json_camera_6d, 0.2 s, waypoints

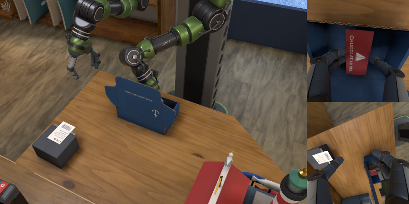R -257 -122 1203, 2 68 73, 67 -56 49, 70, tips 0 -44 146, 12 42 147, -12 42 147. L -21 15 1284, -1 69 72, 89 34 -31, 51, tips 0 34 145, 12 -35 147, -12 -35 147. Base. Camera 1014, -2 -68 -73
{"right": {"position": [-0.257, -0.122, 1.203], "rotation": [-0.744, -0.478, 0.467, 0.668, -0.556, 0.495], "gripper": 0.070, "thumb": [0.000, -0.044, 0.146], "index": [0.012, 0.042, 0.147], "middle": [-0.012, 0.042, 0.147]}, "left": {"position": [-0.021, 0.015, 1.284], "rotation": [0.464, -0.639, 0.614, 0.886, 0.343, -0.314], "gripper": 0.051, "thumb": [0.000, 0.034, 0.145], "index": [0.012, -0.035, 0.147], "middle": [-0.012, -0.035, 0.147]}, "base": [0.000, 0.000, 0.000]}

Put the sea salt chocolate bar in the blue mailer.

{"right": {"position": [-0.257, -0.122, 1.202], "rotation": [-0.744, -0.479, 0.466, 0.668, -0.556, 0.495], "gripper": 0.070, "thumb": [0.000, -0.045, 0.146], "index": [0.012, 0.043, 0.147], "middle": [-0.012, 0.043, 0.147]}, "left": {"position": [-0.021, 0.028, 1.299], "rotation": [0.464, -0.638, 0.615, 0.886, 0.343, -0.312], "gripper": 0.037, "thumb": [0.000, 0.027, 0.144], "index": [0.012, -0.029, 0.146], "middle": [-0.012, -0.028, 0.146]}, "base": [0.000, 0.000, 0.000]}
